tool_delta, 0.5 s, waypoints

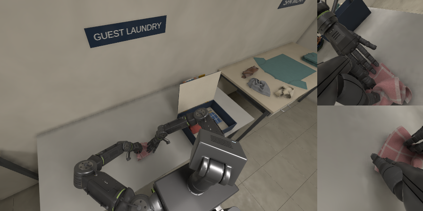R 46 1093 481, 29 94 16, -84 33 -44, 26, tips 47 87 63, 23 121 81, 4 130 85, -15 119 85, -33 103 71. L -99 1066 419, -2 100 -1, -89 -2 -46, 0, tips 13 -30 104, 18 -44 106, 4 -41 106, -10 -39 103, -23 -39 92. Base. Camera 1116, 4 77 64, 100 -5 0

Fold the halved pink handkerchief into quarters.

R500459516502500500497t500500500i500499501m500494505r499502497 L500464518498500500500t501488496i499507497m500503498r500500500l500500500
